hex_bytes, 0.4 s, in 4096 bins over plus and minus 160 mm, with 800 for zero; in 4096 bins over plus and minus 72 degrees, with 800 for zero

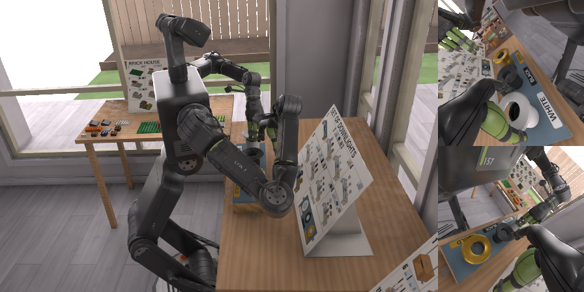R 118 688 1101, -1 100 0, -38 0 93, 96, tips 15 -12 123, 23 104 125, 6 107 126, -10 41 66, -21 39 60. L 76 778 1358, 0 100 1, -1 -1 100, 83, tips 16 1 125, 24 -96 125, 6 -97 125, -10 -42 56, -22 -42 51. Base. Camera 1752, -4 52 85, 100 8 0

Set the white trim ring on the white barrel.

80080080080080080000080080080080080080080080080080080080080080080083380781B8008008004B6800800800800800800800800800800800800800800800800800800
